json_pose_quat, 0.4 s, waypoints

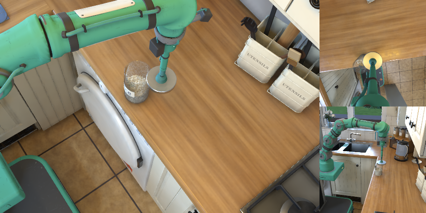R 665 -115 177, 1 -1 -100, 0 -100 1, 0. Camera 318 -446 1025, 31 28 -91, 80 -59 9
{"arm": {"position": [0.665, -0.115, 0.177], "rotation": [0.004, 1.000, 0.000, 0.003], "gripper": 0.000}}

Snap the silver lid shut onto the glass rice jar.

{"arm": {"position": [0.659, -0.100, 0.181], "rotation": [0.000, 1.000, 0.000, 0.000]}}
